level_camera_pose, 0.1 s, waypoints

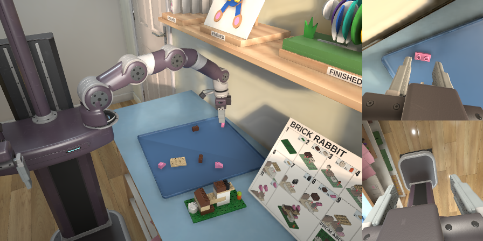R -464 482 487, 0 100 0, -90 0 -43, 94. L 168 692 1135, 7 100 -2, -19 0 -98, 39. Base. Camera 742, -2 52 85, 100 5 0
R384620372500600500410500457094 L542673534507600498481500402039 B500500500

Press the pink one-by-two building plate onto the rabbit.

L542676534507600499482500402039
